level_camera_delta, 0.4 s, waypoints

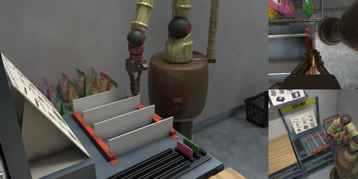R -9 525 1169, -4 100 7, 85 0 52, 3. Base. Camera 600, -1 40 92, 100 3 0

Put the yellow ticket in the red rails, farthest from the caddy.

R501506500500500500497 B500500500
